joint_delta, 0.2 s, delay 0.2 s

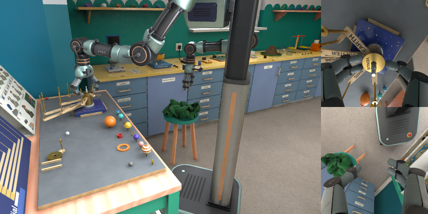R joints -46 4 130 1 -84 -80, 175 -255 46, 0 -3 -100, 13 99 -3, 60, tips 0 -39 146, 12 38 146, -12 38 146. L joints 29 -1 68 -1 -97 67, 573 227 99, 0 0 -100, -40 -92 0, 46, tips 0 32 130, 12 -32 131, -12 -32 131. Torso joints 798. Base. Camera -139 1081 477, 33 -86 -39, -93 -36 1

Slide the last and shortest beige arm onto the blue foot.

R500500500500500500501t500500500i500501500m500501500 L504503556503440496501t500500500i500500500m500500500 B500500500
